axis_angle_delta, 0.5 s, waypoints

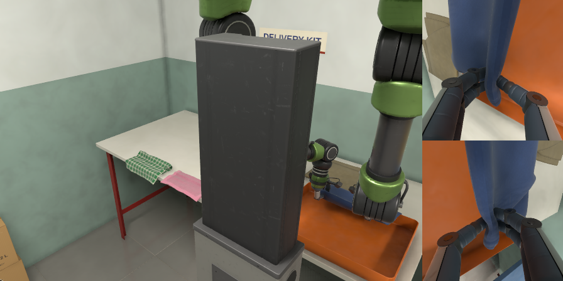R 526 -139 905, 51 0 -86, 86 0 51, 3, tips 0 -12 145, 12 8 147, -12 9 147. L 527 60 906, 51 0 -86, -86 0 -51, 3, tips 0 10 144, 12 -10 148, -12 -9 147. Base. Camera -625 -346 1704, 67 60 -43, 66 -75 -2

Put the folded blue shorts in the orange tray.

right position: -7.2 0.0 -6.4; rotation: 0.05 1.00 0.00 9.3; gripper: 0.0; thumb: 0.0 2.7 -1.5; index: 0.0 -2.3 -1.2; middle: 0.0 -2.3 -1.2
left position: -7.1 0.0 -6.4; rotation: 0.02 1.00 0.01 9.2; gripper: 0.0; thumb: 0.0 -2.4 -1.3; index: 0.0 2.4 -1.2; middle: 0.0 2.2 -1.1
base: 0.0 0.0 0.0
